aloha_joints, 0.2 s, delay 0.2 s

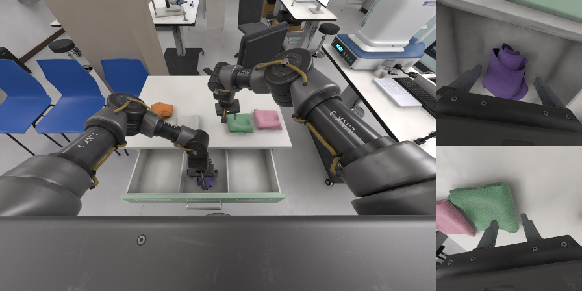R joints 90 -9 -124 52 -65 4 -28, 657 -61 860, 25 -17 -95, -4 98 -18, 48. L joints 74 6 -120 102 -62 -24 4, 379 74 721, 3 0 -100, 0 100 0, 110. Torso joints 753. Base. Camera 120 0 1435, 53 0 -85, 0 -100 0
[1.283, 0.107, -2.098, 1.773, -1.077, -0.422, 0.072, 1.00, 1.576, -0.164, -2.170, 0.909, -1.135, 0.062, -0.485, 0.43, 0.753, 0.000, 0.000, 0.000]

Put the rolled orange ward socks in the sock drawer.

[1.432, 0.145, -2.018, 1.980, -1.210, -0.357, 0.256, 1.00, 1.576, -0.166, -2.170, 0.907, -1.135, 0.063, -0.486, 0.43, 0.753, 0.000, 0.000, 0.000]
